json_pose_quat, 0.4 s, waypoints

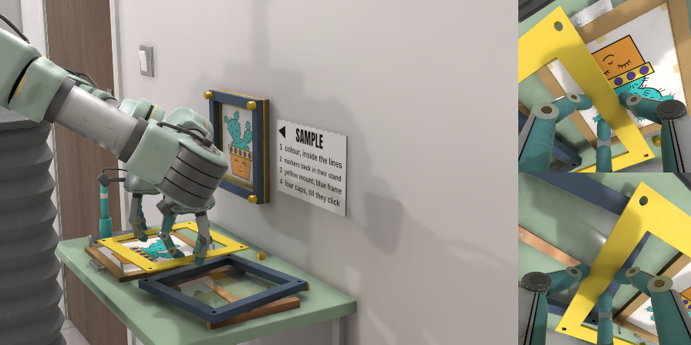R 443 -92 68, 0 0 -100, -9 100 0, 32, tips 0 -29 146, 16 12 146, -20 13 146. L 428 86 67, 0 0 -100, -9 100 0, 34, tips 0 28 146, 19 -13 146, -20 -13 146. Base. Camera -121 -1350 545, 48 85 -23, 87 -50 -1
{"right": {"position": [0.443, -0.092, 0.068], "rotation": [0.000, -0.044, 0.999, 0.001], "gripper": 0.032, "thumb": [0.000, -0.029, 0.146], "index": [0.016, 0.012, 0.146], "middle": [-0.020, 0.013, 0.146]}, "left": {"position": [0.428, 0.086, 0.067], "rotation": [0.000, -0.044, 0.999, 0.001], "gripper": 0.034, "thumb": [0.000, 0.028, 0.146], "index": [0.019, -0.013, 0.146], "middle": [-0.020, -0.013, 0.146]}, "base": [0.000, 0.000, 0.000]}

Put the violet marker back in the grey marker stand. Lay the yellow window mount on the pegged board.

{"right": {"position": [0.437, -0.008, 0.066], "rotation": [0.003, -0.009, 1.000, -0.002], "gripper": 0.017, "thumb": [0.000, -0.017, 0.142], "index": [0.009, 0.000, 0.141], "middle": [-0.015, 0.003, 0.143]}, "left": {"position": [0.434, 0.172, 0.064], "rotation": [-0.002, -0.010, 1.000, 0.004], "gripper": 0.019, "thumb": [0.000, 0.017, 0.143], "index": [0.012, 0.001, 0.141], "middle": [-0.015, -0.005, 0.143]}}
